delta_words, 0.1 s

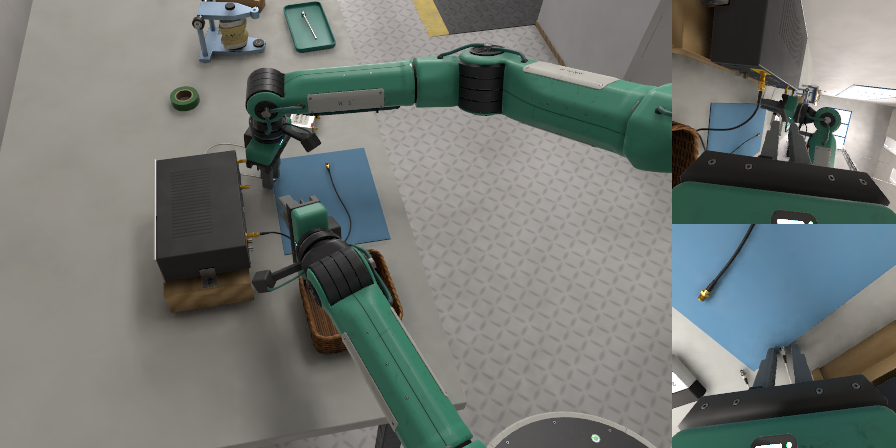R -131 891 789, -5 100 -2, -33 -4 -94, 22. L -80 746 595, -41 34 85, -6 -94 35, 14. Camera 907, 0 80 60, 100 0 0

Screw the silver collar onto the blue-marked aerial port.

R down 4 tipaway 0 L right 0
